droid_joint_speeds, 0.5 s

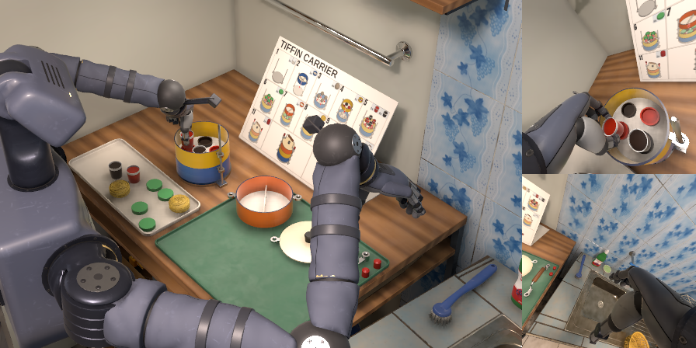R joints 84 46 -53 104 -117 99 -134, 569 -227 392, 0 0 -100, 100 0 0, 96, tips 15 -12 123, 21 106 124, 4 106 125, -13 107 122, -28 104 102. L joints 72 74 -91 100 41 -75 98, 514 509 113, 2 3 -100, -50 -86 -3, 17, tips 15 -25 124, 15 -68 125, 7 -45 63, -10 -43 56, -22 -42 51. Torso joints 710. Base. Camera -93 -1064 1332, 36 69 -63, 88 -47 -1

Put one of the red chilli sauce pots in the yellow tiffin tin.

[0.00, 0.00, 0.00, 0.00, 0.00, 0.00, 0.00, 0.00, 0.000, 0.000, 0.000, 0.000, 0.000, 0.000, 0.000, 0.000, 0.000, 0.000, 0.000, 0.000, 0.000, 0.000, 0.000, -0.01, -0.01, 0.00, -0.01, -0.01, 0.01, 0.01, 0.99, 0.002, -0.002, -0.002, 0.000, 0.000, 0.000, 0.000, 0.000, 0.000, 0.000, 0.000, 0.000, 0.000, 0.000, 0.000, 0.000, 0.000, 0.000, 0.000]
